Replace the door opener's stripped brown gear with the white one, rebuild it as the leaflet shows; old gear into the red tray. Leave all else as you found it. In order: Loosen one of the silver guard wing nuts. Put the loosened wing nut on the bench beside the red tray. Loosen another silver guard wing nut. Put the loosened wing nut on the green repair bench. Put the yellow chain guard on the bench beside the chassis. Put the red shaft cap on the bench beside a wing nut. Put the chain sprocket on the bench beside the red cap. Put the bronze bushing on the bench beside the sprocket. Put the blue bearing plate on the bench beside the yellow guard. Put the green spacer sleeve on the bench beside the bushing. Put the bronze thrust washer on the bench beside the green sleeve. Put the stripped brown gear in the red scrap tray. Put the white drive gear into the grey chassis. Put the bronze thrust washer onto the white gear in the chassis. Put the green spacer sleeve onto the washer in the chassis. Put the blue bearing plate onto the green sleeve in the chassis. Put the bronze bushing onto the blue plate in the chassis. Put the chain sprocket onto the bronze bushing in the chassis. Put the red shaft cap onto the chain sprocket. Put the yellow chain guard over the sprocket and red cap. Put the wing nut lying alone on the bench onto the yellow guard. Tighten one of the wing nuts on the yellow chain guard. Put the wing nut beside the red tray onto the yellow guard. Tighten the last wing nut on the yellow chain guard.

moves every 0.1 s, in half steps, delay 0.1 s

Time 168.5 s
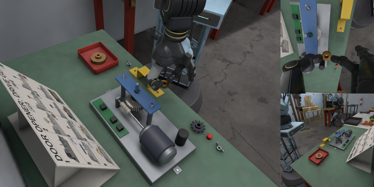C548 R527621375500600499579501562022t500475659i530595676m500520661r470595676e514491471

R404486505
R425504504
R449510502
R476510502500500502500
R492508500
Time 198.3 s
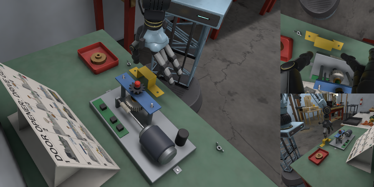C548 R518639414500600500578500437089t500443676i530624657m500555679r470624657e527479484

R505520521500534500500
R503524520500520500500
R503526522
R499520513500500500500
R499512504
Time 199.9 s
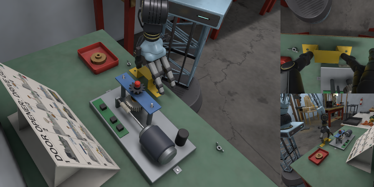C548 R518654420500600500561500421089t500443676i530624657m500555679r470624657e525483475

R500504500
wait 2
R498500500t500502500m500499500
Rt500505500m500496500
hold
Rt500505500m500496500
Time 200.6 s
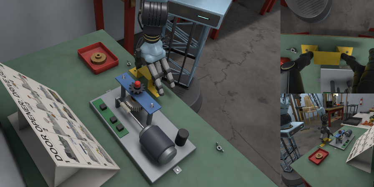C548 R518655420500600500561500421086t500444676i530624657m500554679r470624657e525484474

Rt500505500m500496500
Rt500505499m500495499
Rt500503499m500495498
Rt500499500m500497498
Rt500506500i500498502m500491500r500498502
Rt500512499i500495505m500483498r500494505
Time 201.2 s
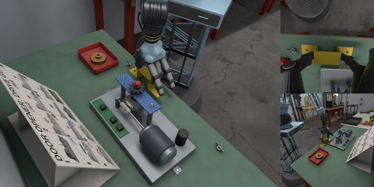C548 R518656420500600500561500421076t500449675i530624657m500548677r470624657e525484474

Rt500518498i500493506m500476497r500493506
Ri500492506r500492506
Rt500518497i500492506m500474495r500492506
Ri500492506r500492506
Ri500492505r500492505
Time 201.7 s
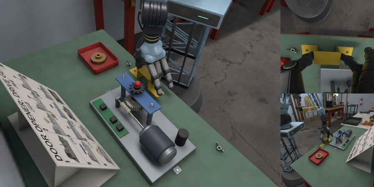C548 R518655420500600500561500421072t500451676i530615664m500546678r470615665e525484474

R500498500i500492505r500492505
R500492500i500492505r500492505
R500480498i500492505r500492505
R496448484i500492504r500491504
R492420469
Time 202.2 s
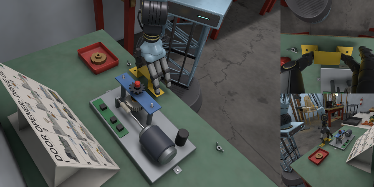C548 R518654420500600500561500421072t500451676i530603673m500546678r470603673e525484475

R489402453i500497501r500495502
R486400442i500497501
R484400434
R484404434
R481406431
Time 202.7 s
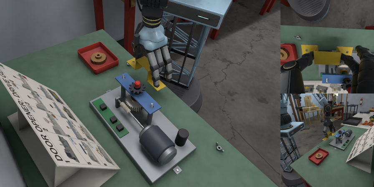C548 R515631408500600500561500421072t500451676i530595676m500546678r470595676e529477485

R480412427
R477428415
R477450405
R476486403
R477518415
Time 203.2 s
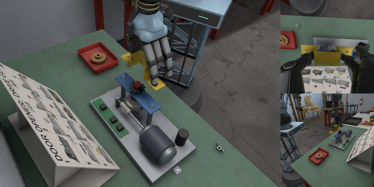C548 R510611388500600500561500421072t500452676i530595676m500547678r470595676e529479482

R487536448498498500500
R495538479
R502526500
R501516504
hold
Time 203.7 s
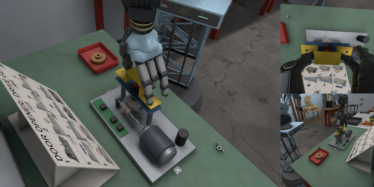C548 R507618376500600500562500421072t500451676i530595676m500547678r470595676e523486471

hold
hold
hold
R500498500
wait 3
R502498501500502500500
R502500501
R500504502
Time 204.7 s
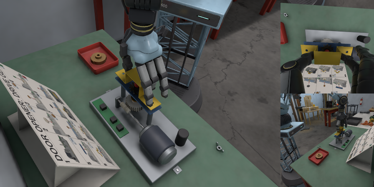C548 R507619376500600500561500421072t500451676i530595676m500547678r470595676e524486471

R499508502
R500508500
R500508500
R500508500
R500508502
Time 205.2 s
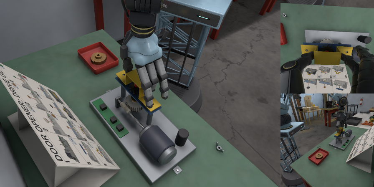C548 R507621376500600500561500421072t500451676i530595676m500547678r470595676e523487470

R500508502
R500508500
R500508500
R500504500
hold
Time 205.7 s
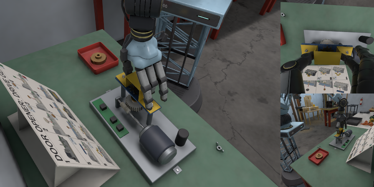C548 R507624376500600500561500421072t500451676i530595676m500546678r470595676e523488469

hold
R500502500500502500500t500509499m500487499
Rt500501500m500500501
Rt500499500
Rm500501500
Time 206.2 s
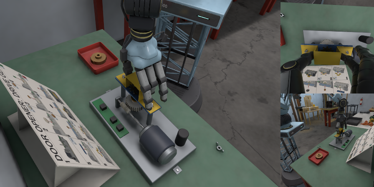C548 R507624376500600499560499420074t500450676i530595676m500547678r470595676e522488469

R500500500t500499500
R500500500500498500500m500501499
Rt500497501m500503500
hold
R500496500t500497500i500502499r500502499
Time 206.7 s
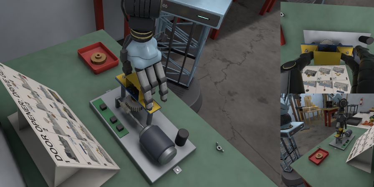C548 R507624376500600499561499421080t500447676i530595676m500550678r470595676e522488469

R500488500t500493500i500515492m500504500r500515492
R500476500t500490500i500517491m500507500r500517491
R500460502t500490500i500516490m500507500r500516490
R502450500t500488499i500518487m500497500r500518487
R517450492502498500500t500495499m500491500
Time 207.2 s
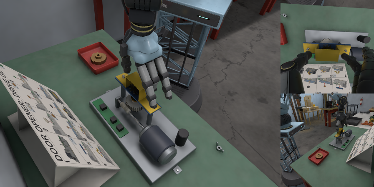C548 R507618376500600499561499421098t500436677i530613666m500557678r470613666e523486471

R533458484502492500500t500503499m500488497
R548472478500478500500t500508500m500489492
R554482476500468500500t500511500m500489488
R561488471500462500500t500511500m500490485
R570492466500460500500t500512500m500491490
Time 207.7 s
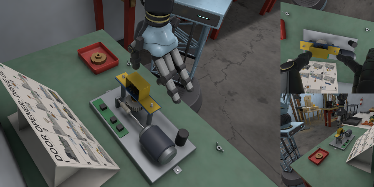C548 R517610371500600500573499432074t500441676i530624657m500538668r470624657e527484472

R576498465500460500500t500510498m500491495
R574504465500460500500t500510493m500490499e503516470
R570514466500460500500t500510488m500489499e500520467
R566522467500462500500t500510485m500495500e500524465
R565532470500462500500t500510488m500495500
